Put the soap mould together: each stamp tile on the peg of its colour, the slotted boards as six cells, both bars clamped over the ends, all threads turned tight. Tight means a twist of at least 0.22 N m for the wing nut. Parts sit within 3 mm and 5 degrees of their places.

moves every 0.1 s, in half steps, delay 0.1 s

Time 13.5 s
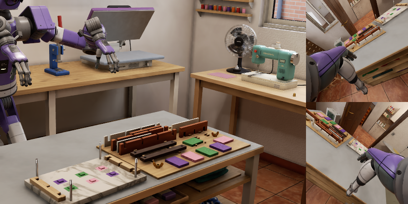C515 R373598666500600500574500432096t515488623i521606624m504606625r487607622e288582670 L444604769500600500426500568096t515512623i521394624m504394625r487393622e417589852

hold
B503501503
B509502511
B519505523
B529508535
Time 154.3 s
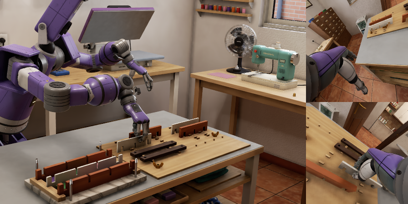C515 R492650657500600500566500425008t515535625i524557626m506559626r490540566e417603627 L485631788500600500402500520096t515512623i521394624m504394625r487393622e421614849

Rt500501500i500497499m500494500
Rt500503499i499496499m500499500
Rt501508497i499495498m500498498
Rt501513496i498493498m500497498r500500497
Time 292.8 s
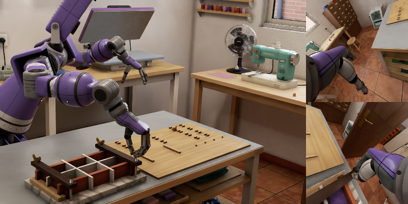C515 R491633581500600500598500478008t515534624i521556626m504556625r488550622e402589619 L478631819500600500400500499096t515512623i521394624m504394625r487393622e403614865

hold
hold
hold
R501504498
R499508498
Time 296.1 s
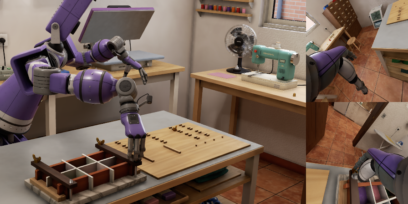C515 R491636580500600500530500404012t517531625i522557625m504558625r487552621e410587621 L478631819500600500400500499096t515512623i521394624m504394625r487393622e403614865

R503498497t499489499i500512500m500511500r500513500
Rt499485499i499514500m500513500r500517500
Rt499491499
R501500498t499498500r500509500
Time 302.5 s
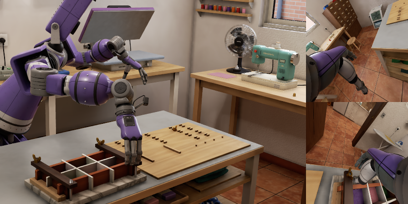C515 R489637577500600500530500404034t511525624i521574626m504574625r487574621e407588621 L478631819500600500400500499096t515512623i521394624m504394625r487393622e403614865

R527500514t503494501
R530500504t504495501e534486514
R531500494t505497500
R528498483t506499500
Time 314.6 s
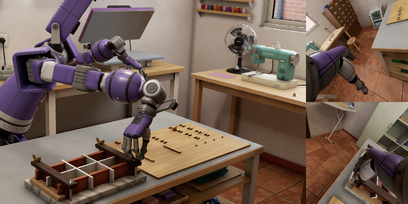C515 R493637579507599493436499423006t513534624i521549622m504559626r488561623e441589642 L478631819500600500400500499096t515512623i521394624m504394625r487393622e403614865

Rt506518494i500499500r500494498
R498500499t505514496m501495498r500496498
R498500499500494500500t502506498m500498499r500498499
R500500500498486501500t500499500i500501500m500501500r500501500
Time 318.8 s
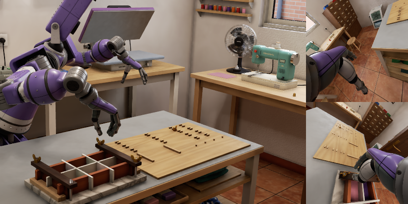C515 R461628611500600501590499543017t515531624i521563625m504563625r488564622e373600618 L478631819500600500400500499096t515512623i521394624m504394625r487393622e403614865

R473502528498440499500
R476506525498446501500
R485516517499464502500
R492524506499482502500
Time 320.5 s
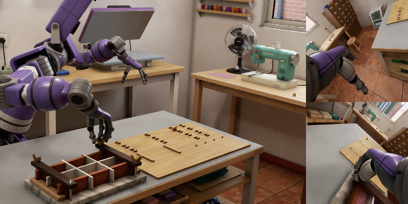C515 R454638618500600500558500582017t515531624i521563625m504563625r488564622e375599618 L478631819500600500400500499096t515512623i521394624m504394625r487393622e403614865

R500500500500504500500t500503500i500496500m500495500r500494500
R502500501500510500500
R504500501500526500500t500503500i500496500m500495500r500494500
R503500503500540500500t500503500i500496500m501500500
R503500503500546500500t500503500
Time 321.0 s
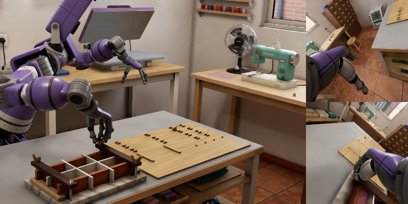C515 R455638618500600500565500576010t515534624i521559625m504559626r488558622e373600618 L478631819500600500400500499096t515512623i521394624m504394625r487393622e403614865

R505500504500548500500t500503499i500499499m500498499r500497500e469514508
R505500504500548500500t501511496i500496498m500494498r500497499
R506500502501548498500t503518493i499493497m500493497r500495498
R506500502501546498500t504521492i499493497m500494498r501493497
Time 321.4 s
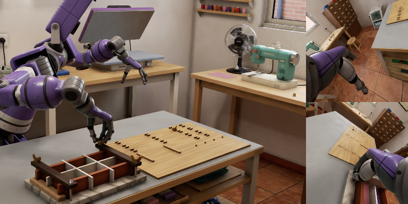C515 R456637619499600500586501550009t514533624i521556624m504559625r487558623e366602620 L478631819500600500400500499096t515512623i521394624m504394625r487393622e403614865

R506500502500544500500
R506498502500542500500i500497499m500493497r501495498e484506506
R506498502500538500500i500498500
R504498499500530500500
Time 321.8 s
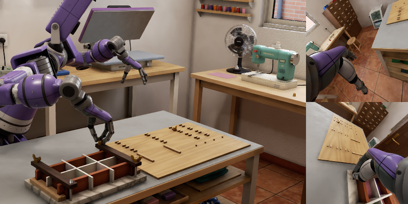C515 R457638619500600500598500521004t514536623i520550622m504559626r488558622e362602621 L478631819500600500400500499096t515512623i521394624m504394625r487393622e403614865

R502500499500520500500t504519493i501500500
R502500499500516500500t504517494i500501500m501493498
R502500501500516500500t504516495m501494498
R502500501500516500500t504515495
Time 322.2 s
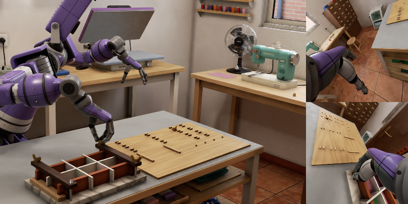C515 R457637619500600500600500505004t514535624i521549622m504559626r488559623e361602621 L478631819500600500400500499096t515512623i521394624m504394625r487393622e403614865

R502500499500514500500
R502500499500514500500t505515495i500501501m500495498
R502500499500516500500r500494497
R502500499500516500500
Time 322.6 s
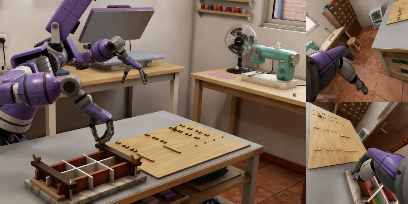C515 R458637619500600500600500495006t513534624i520550622m504559626r488559623e360602621 L478631819500600500400500499096t515512623i521394624m504394625r487393622e403614865

R502500499500516500500t506515495
R502500499500514500500m500496498r500495498
R502500499500514500500
R500500500500498500500
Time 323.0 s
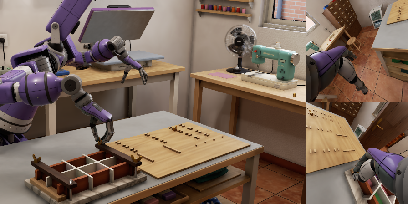C515 R458637619500600500599500486007t513533624i520551623m504559626r487560622e360601621 L478631819500600500400500499096t515512623i521394624m504394625r487393622e403614865

hold
Rt507515496
hold
hold
R500500500500494500500t505511497m500497499r500496498
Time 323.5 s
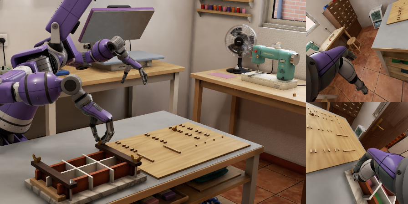C515 R458637619500600500599500487007t513533624i520551623m504559626r487560622e360601621 L478631819500600500400500499096t515512623i521394624m504394625r487393622e403614865

R498500499500484500500t502504499m500499500r500499499
R498500499500476500500t500499500i500501500m500501500r500501500
R498498499500472500500t500498500i500502500m500501500r500502500
R498490501500476500500t500497500i500503500m500502500r500503500
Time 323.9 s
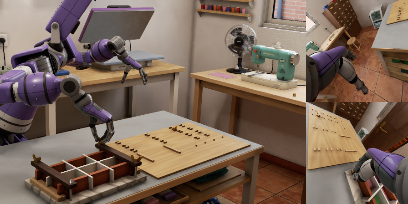C515 R458637619500600500600500497007t514533624i520551623m504560626r487560622e360601621 L478631819500600500400500499096t515512623i521394624m504394625r487393622e403614865

R498480501500484500500t500497500i500503500m500503500r500503500
R498474501500492500500t500494500i500511502m500507500r500507500
R498476499t501495500i500511502e509506498
R501484498t501497500i501510502r500504500e509506498
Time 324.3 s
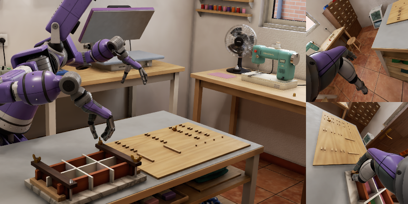C515 R457634619500600500599500510016t514529624i520556623m504564626r487564622e361600621 L478631819500600500400500499096t515512623i521394624m504394625r487393622e403614865

hold
Ri501503500
Rm500500499
R499500502500498500500t501503500i500497500m500496499r500496500
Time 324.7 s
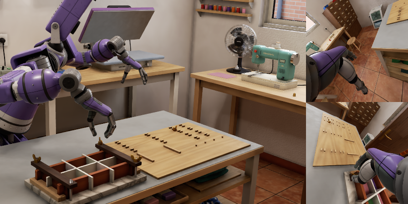C515 R457632619500600500599500510026t514526624i521566625m504568626r487568622e362601621 L478631819500600500400500499096t515512623i521394624m504394625r487393622e403614865

R498498501500488500500t501504499i500498500m500498499r500495500
R496498499500476500500t501512497i499494499m500496499
R496498499500472500500t500501500i499500500m500500501
R498498499500474500500t500506499i500496499m500498500
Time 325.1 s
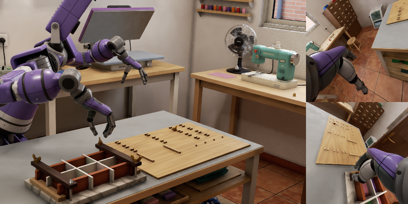C515 R457632619500600500598500521015t515534623i521563625m504564625r487564622e362601621 L478631819500600500400500499096t515512623i521394624m504394625r487393622e403614865

R498498499500484500500t500495502i500500501m500499501
Rt500501500i500499500m500498500
Rt501508498i500495499m500496499
Rt500499501i500501501m499500500
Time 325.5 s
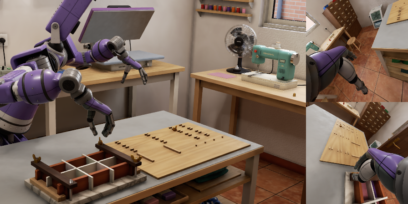C515 R456631619500600500595500531015t515533624i521562625m504563625r487563622e364601620 L478631819500600500400500499096t515512623i521394624m504394625r487393622e403614865

R500504500i500502501m500501500
R500514500
R501524498500502500500
R501528498t500499500
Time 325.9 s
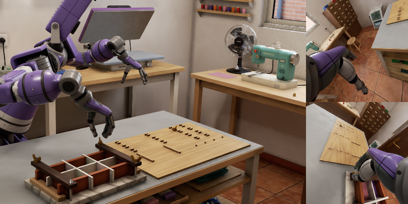C515 R456633619500600500595500530016t515532625i521563626m504563625r487563622e363601620 L478631819500600500400500499096t515512623i521394624m504394625r487393622e403614865

R500526500
R498516501
hold
R500502500
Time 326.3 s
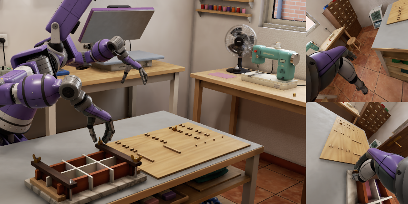C515 R456637619500600500595500530017t515531625i521563626m504563625r487563622e362601621 L478631819500600500400500499096t515512623i521394624m504394625r487393622e403614865

hold
Rt500504500i500496500m500497500r500496500
R500498500500504500500t500506500i500494500m500495500r500494500
R502498501500510500500r500494500
R504500501500524500500t500502500i500498500m499500500r500495500e493502502
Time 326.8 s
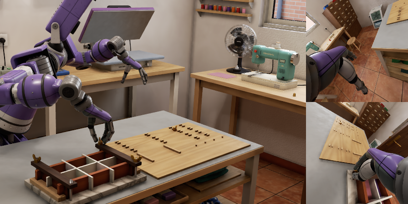C515 R456637619500600500596500528009t515535625i521558626m504560626r487559622e362601621 L478631819500600500400500499096t515512623i521394624m504394625r487393622e403614865

R506500502500540500500t500504498i500498499m500499499r500496500
R506500500500548500500t500501500i500499500m500496500r500500499
R506500500500548500500t500504499i500497500m500498500r501497499e493500502
R506500500500548500500t502510497i500496498m500498499
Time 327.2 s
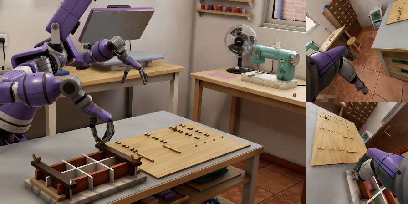C515 R458637619500600500600500501009t514534625i521556626m504559626r487558622e361601621 L478631819500600500400500499096t515512623i521394624m504394625r487393622e403614865

R505500497500548500500t503513496i500495498r501497499
R505500497500546500500t504511497i500498499m500500499r500495498
R505502497500542500500t505512497r500494498
R505502497500532500500t507513497r500494497
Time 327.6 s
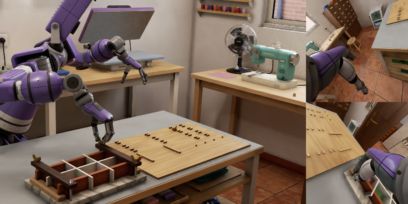C515 R459637619500600500595500469010t511531625i521552624m504560625r488562624e361600621 L478631819500600500400500499096t515512623i521394624m504394625r487393622e403614865

R503500497500522500500t507514497
R498500499500490500500t505514497m500497500
Rm500497499r500495498
Rr500496498
